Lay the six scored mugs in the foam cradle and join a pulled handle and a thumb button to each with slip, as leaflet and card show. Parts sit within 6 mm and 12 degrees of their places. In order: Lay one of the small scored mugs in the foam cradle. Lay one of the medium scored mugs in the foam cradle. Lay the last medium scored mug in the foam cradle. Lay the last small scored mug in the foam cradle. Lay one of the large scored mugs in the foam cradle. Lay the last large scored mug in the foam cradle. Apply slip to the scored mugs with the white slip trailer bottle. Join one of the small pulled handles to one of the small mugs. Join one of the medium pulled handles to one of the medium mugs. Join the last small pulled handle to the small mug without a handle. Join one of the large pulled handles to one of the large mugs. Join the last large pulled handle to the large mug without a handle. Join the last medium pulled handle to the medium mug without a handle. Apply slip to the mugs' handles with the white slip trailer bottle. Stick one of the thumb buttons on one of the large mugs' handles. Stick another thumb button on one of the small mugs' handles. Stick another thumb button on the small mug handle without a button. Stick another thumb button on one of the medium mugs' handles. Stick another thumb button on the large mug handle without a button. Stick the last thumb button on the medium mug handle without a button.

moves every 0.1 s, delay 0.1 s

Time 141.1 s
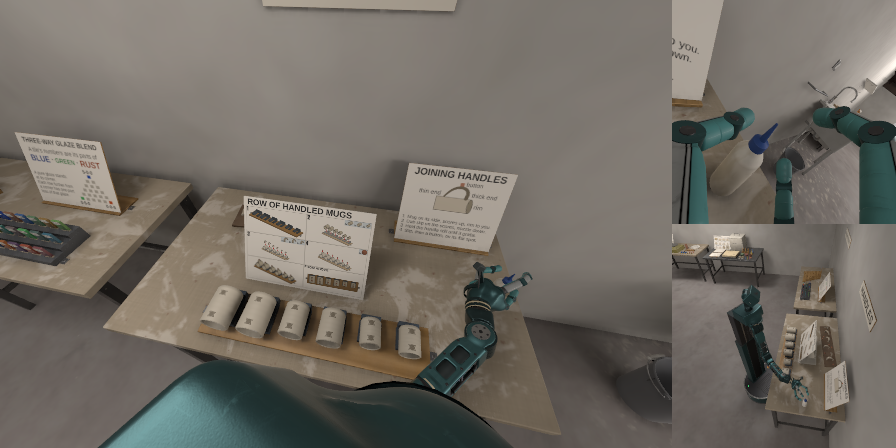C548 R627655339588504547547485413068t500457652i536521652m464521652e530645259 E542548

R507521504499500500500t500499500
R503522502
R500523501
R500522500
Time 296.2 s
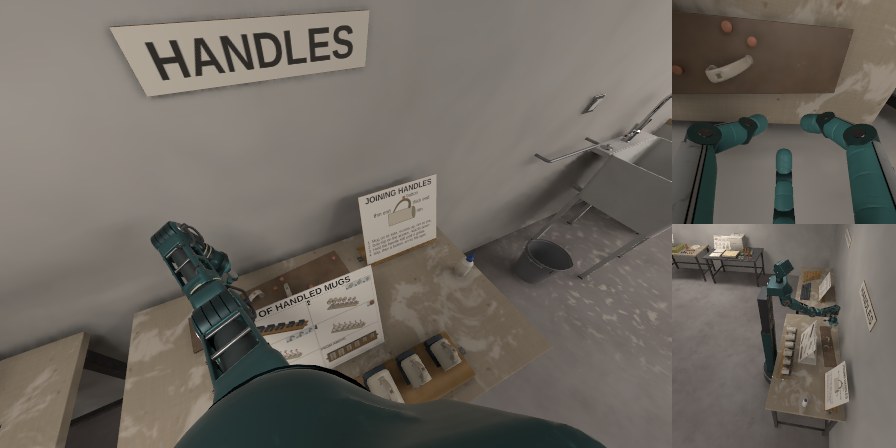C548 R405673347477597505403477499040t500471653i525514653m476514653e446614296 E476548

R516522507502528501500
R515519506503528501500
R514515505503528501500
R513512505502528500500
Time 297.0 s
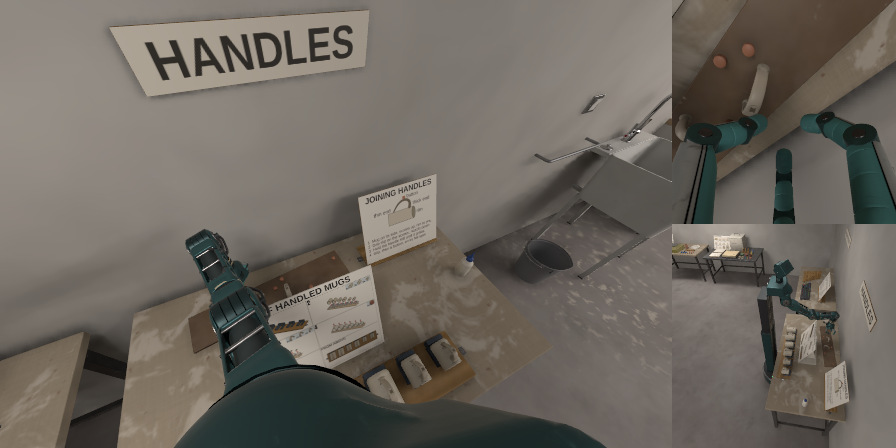C548 R417686352491596526435475571040t500471653i525514653m476514653e451616298 E476548

R513507501501521499500
R512509500502518500500
R511511499502514501500
R508511499503509503500
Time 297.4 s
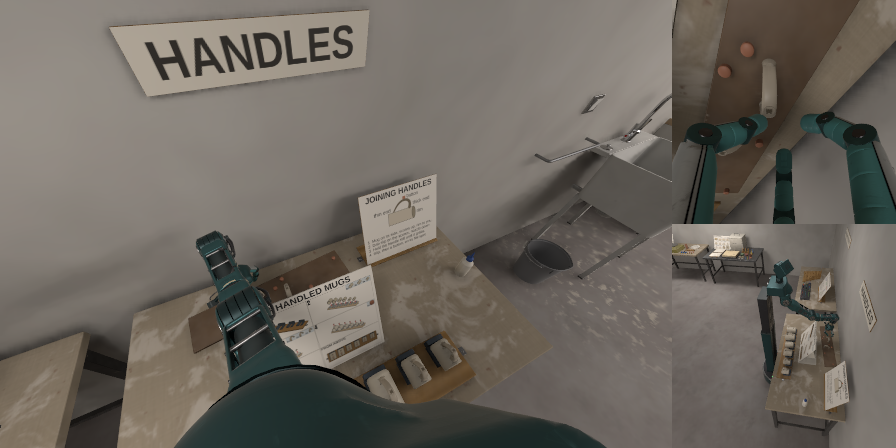C548 R423690352500596529459474588040t500471653i525514653m476514653e454617299 E476548

R505510499504504504500
R503506500
hold
hold
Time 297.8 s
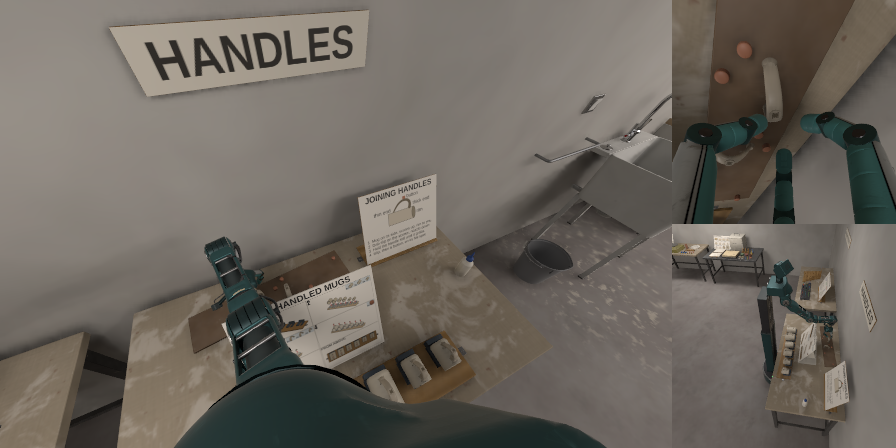C548 R425693352498595533466469589040t500472653i525514653m476514653e458623296 E476548

hold
R504504502500499500500t500502499i497498499m503498499
R508507504499498500500t500506498i493496497m507496497
R508510504t500502499i498499499m502499499
R505512503500499499500t500504499i495497498m505497498
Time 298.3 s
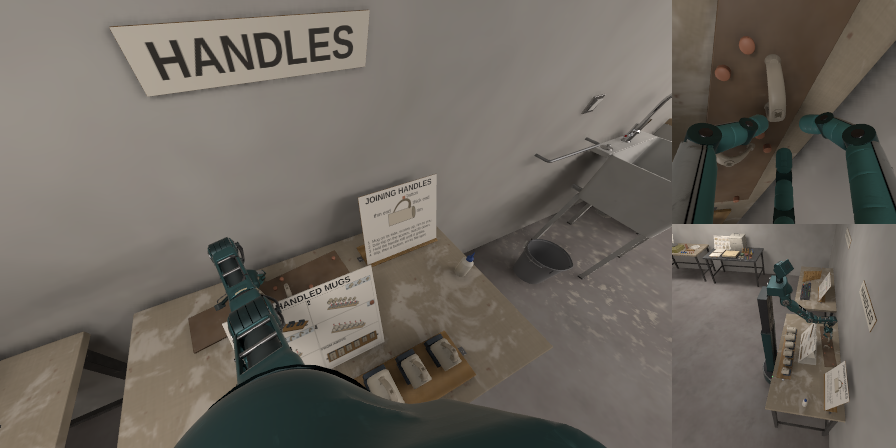C548 R427695353498595532464470588035t500474652i522513652m478513652e459623297 E476548

R502517500500499499500t500498502i503502502m497502502
R500519500500499500500
R499516500t500498501
R500512500501500501500
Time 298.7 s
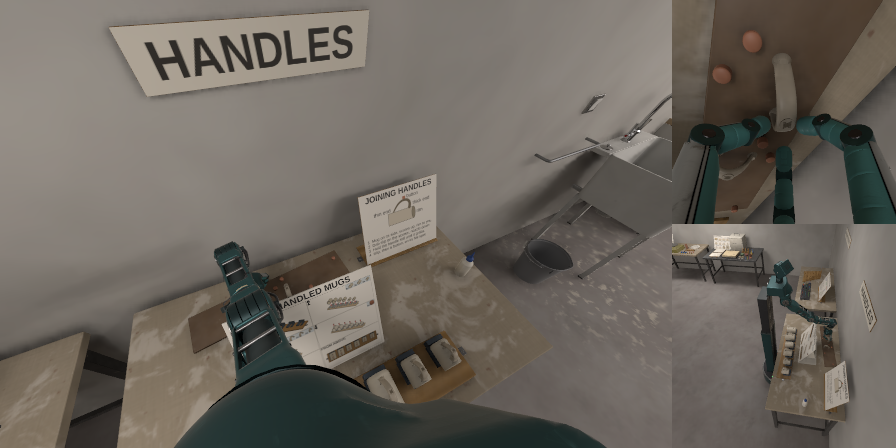C548 R428702353498595532463470588034t500474653i522513652m479512652e457619299 E476548

R500508500
R501505499
hold
hold
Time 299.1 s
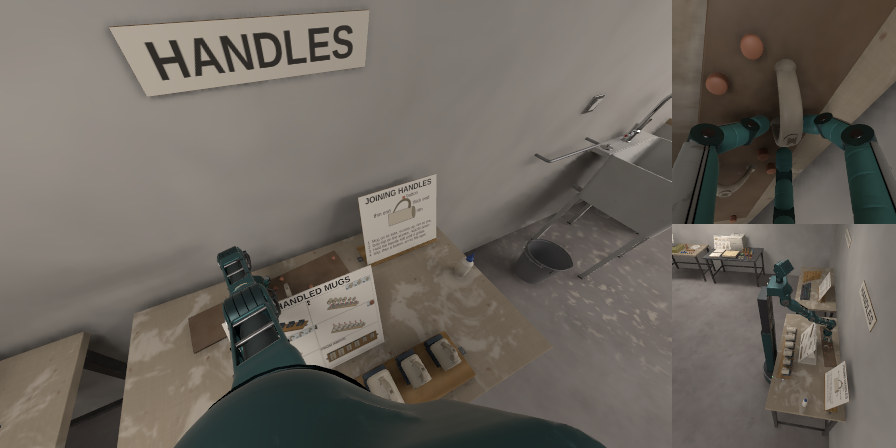C548 R428706353497595533463469588036t500474652i523513653m477513653e456617301 E476548

R500500500t500503500i497498500m503498500
Rt500505500i495497500m505497500
Rt500505500
Rt500505500i495497500m505497500
Rt500505500i495497500m505497500
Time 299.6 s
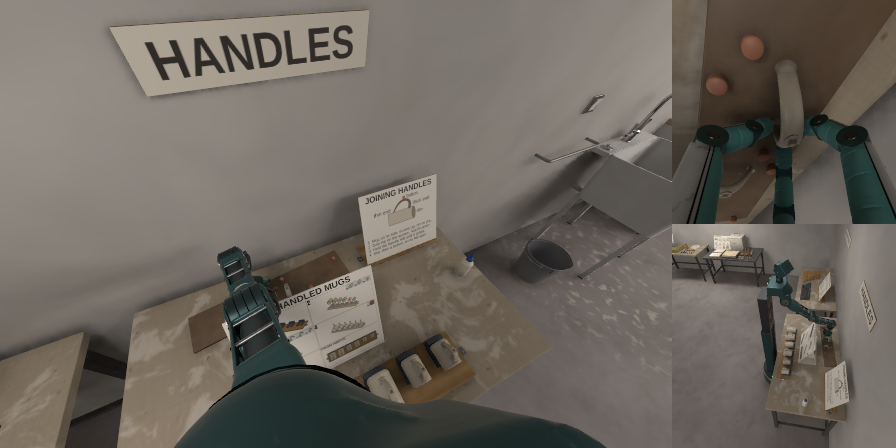C548 R428706353497595532463469588026t500479652i519511653m482511653e456617301 E476548

Rt500505500i495497500m505497500
Rt500505500i495497500m505497500
Rt500505500i495497500m505497500
Rt500505500i495497500m505497500
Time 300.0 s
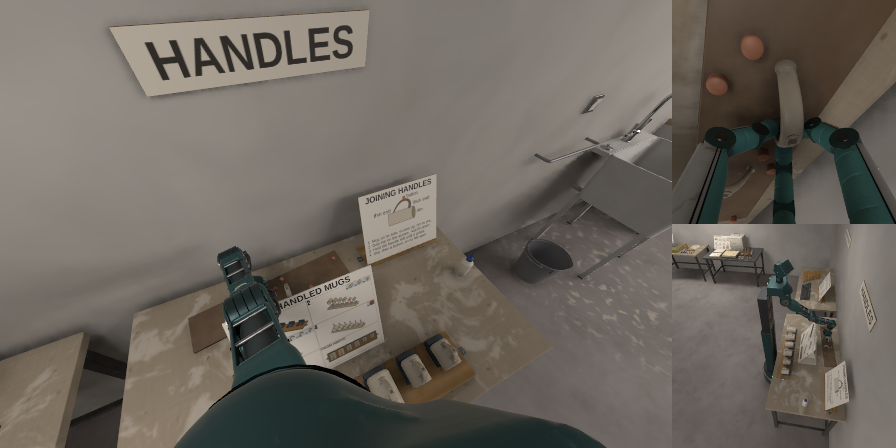C548 R428706353497595532463469588014t500485652i513508653m487507653e456617301 E476548

Rt500501500i498499499m502499499
Rt500504497i493496495m508496495
Rt500508495i488493492m513493492
Rt500511494i486492491m515491490
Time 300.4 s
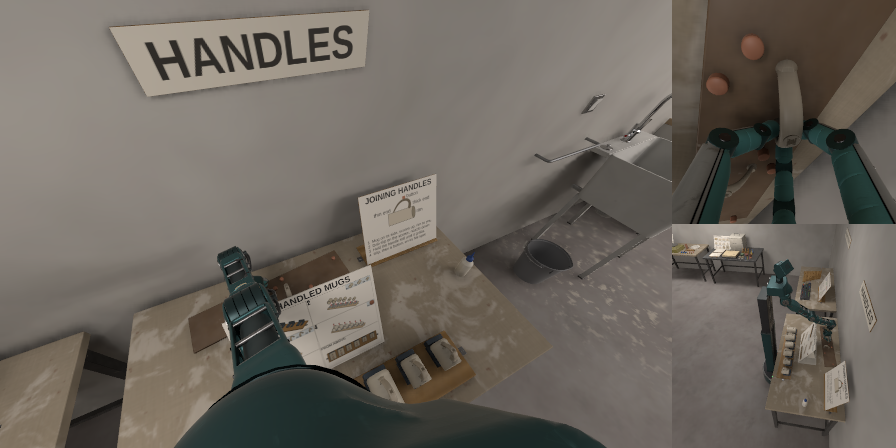C548 R428706353497595532463469588010t500486652i511506652m488507653e456617301 E476548

Rt500510495i488493493m514492491
hold
Rm514492492
hold
R500499500
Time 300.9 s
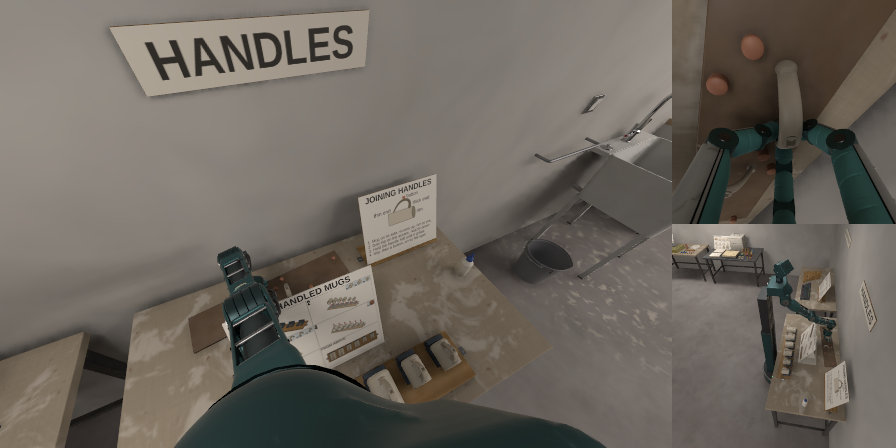C548 R428706353497595532463469588008t500488651i510506652m489507652e456617301 E476548

R499493501
R498485500499499499500
R492475498497495499500
R484469496496490499500
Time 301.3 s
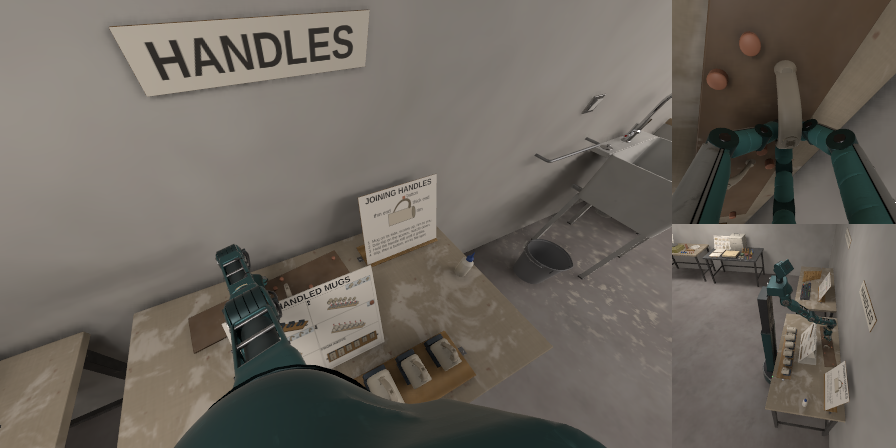C548 R428703353498595532462470587008t500488651i510506652m489507652e457619299 E476548

R476475492495484498500
R472486487494479498500
R475498482495479498500
R481507480496482499500
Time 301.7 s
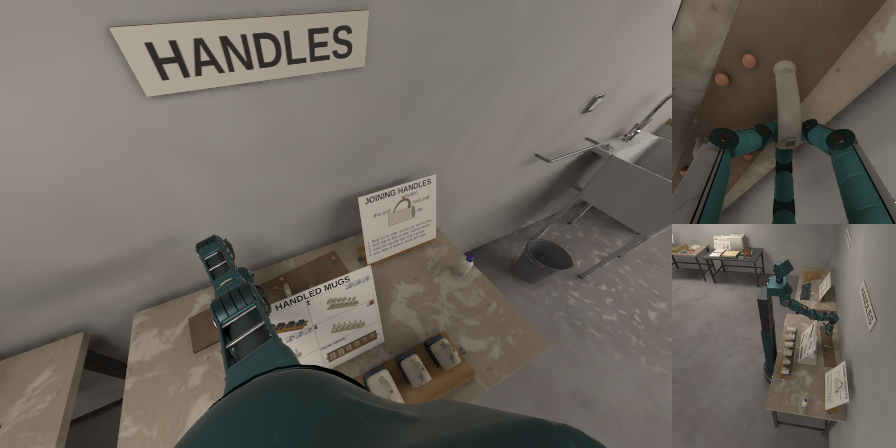C548 R418693350493597524442477578008t500488651i510506652m488507652e450613300 E476548

R485508481497485500500
R489505486498488500500
R494503492499493500500t500508496i489495494m514491491
R498500498i488495494m514491491
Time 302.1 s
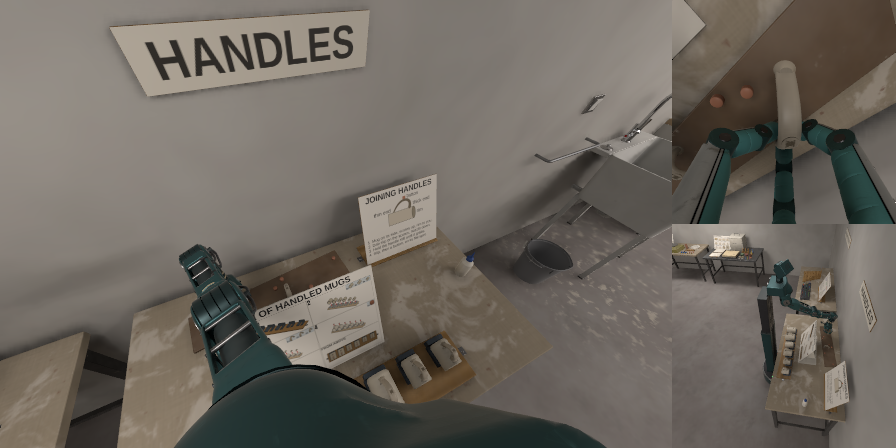C548 R411696342490598517425481563008t500488651i510506652m488507652e445610298 E476548

Ri488495494m514491491
Ri488495494m514491491
Ri488495494m514491491
R500495500i488495494m515491491e500496500
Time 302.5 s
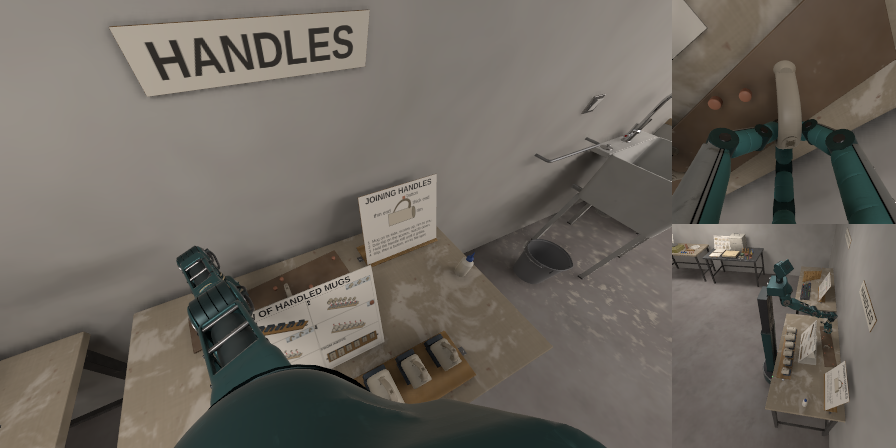C548 R410696341489598516424481562008t500488651i510506652m488507652e445610298 E476548

R500488500i488495494e500488500
R500483500i488496494m515491491e500483500
R501485500t499508496i488496494m515491491e500485500
R501492499t499508496i488496494m515490491e500492500
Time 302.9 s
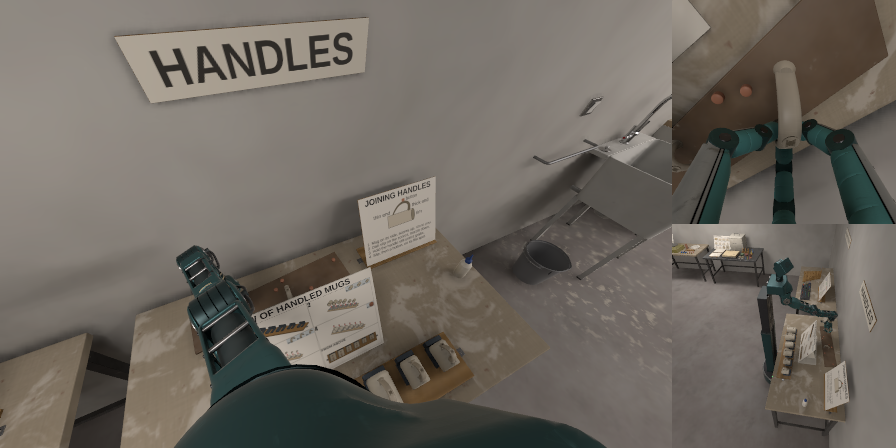C548 R410695341489598517424481562008t500488651i510506652m488507652e445610298 E476548

Rt499508496i488496494m515490491
Rt499508496i488496494m515490491
Rt499508496i488496494m515490491
Rt499508496i488496494m515490491
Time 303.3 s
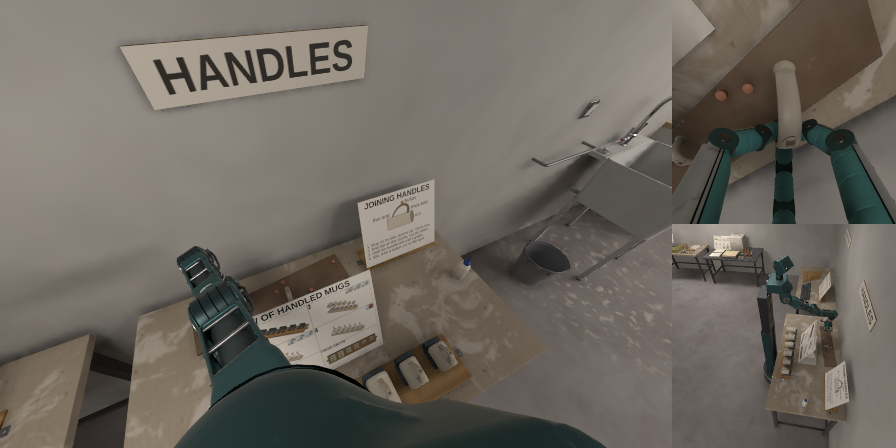C548 R410696341489598516424481562008t500488651i510506652m488507652e445610298 E476548

Rt499508496i488496494m515490491
Rt499508496i488496494m515490491 E514500
Rt499508496i488496494m515490491 E541500
Rt499508496i488497494m515490491 E575500
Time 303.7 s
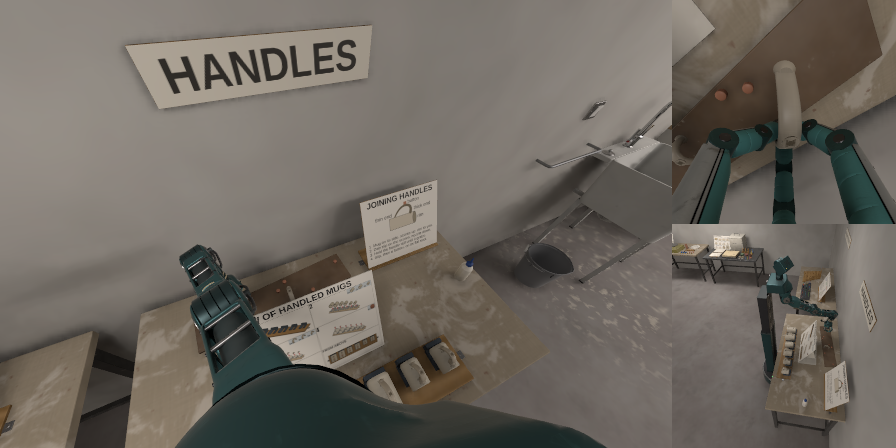C548 R414696344490598517426481564008t500488651i510506652m488507652e447610299 E478548

Rt499508496i488497494m515490491 E603500
Rt499508496i488497494m515490491 E617500
R500500500t499508496i488497494m515490490 E614500
Rt499508496i488497494m515490490 E593500
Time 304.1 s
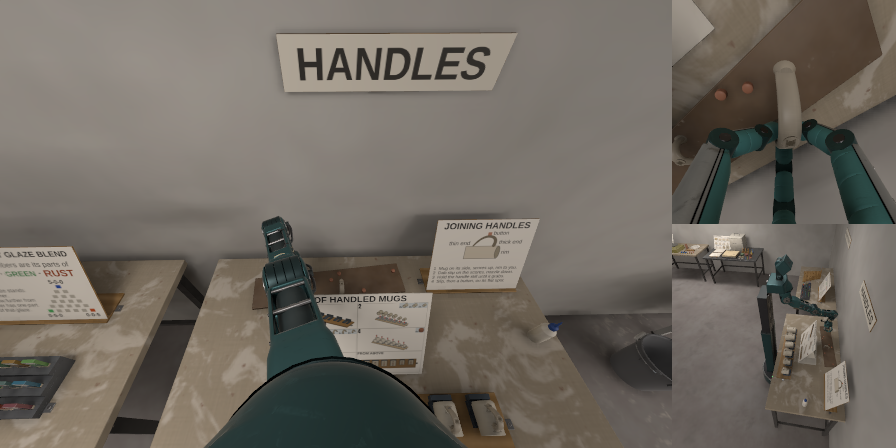C548 R468696369498598520460481590008t500488651i510506652m488507652e479610315 E503548

Rt499508496i489497494m515490490 E559500
Rt499508496i489497494m515490490
Rt499508496i489497494m515490490
Rt499508497i489497495m515490491
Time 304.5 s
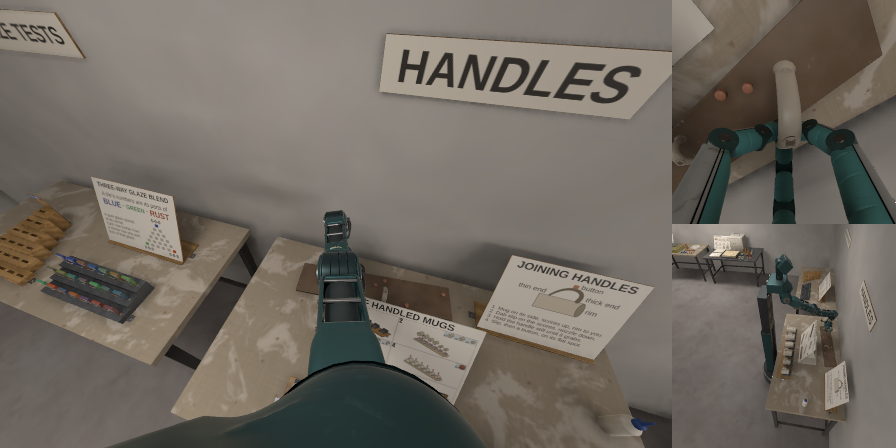C548 R504696373503598520484481597008t500488651i510506652m489507652e501610318 E518548

Rt499508496i489497495m515490491
Rt499508496i489497495m515490491
Rt499508496i489497495m515490491
Rt499507496i488497494m515490490
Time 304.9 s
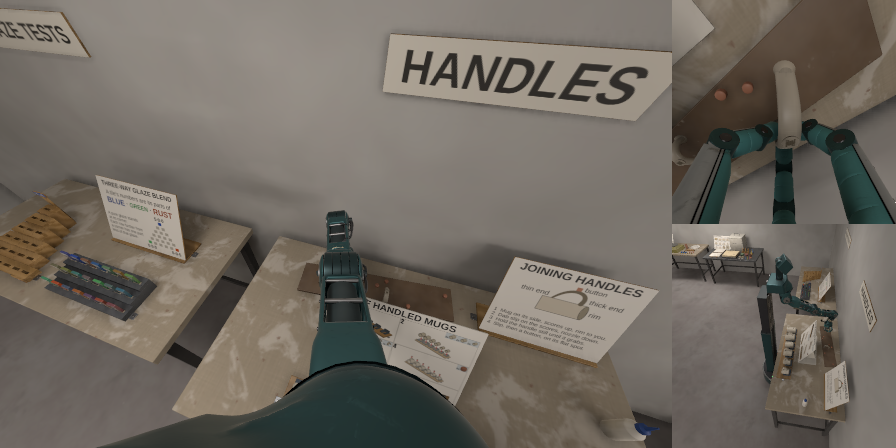C548 R505696372503598520485481597008t500488651i510506652m488507652e501610318 E518548

R495503497500496498500t499507496i489497494m515490490
R489507494501490496500t499507496i489498494m515490490
R481510490501484494500t499507496i489498495m515490490
R476512487502480493500t499507496i489498495m515490490
